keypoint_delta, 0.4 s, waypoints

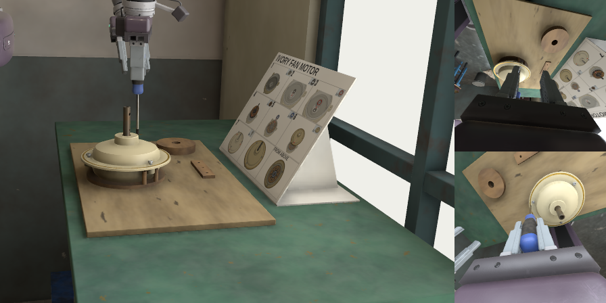R -179 195 1276, -2 99 11, 5 12 -99, 27. L -208 209 1444, 20 89 -40, 95 -9 29, 42. Base. Camera 1238, 2 27 96, 100 -6 0

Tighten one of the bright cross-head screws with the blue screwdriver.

R494504515495508444514497505 L499500500502500499502500499
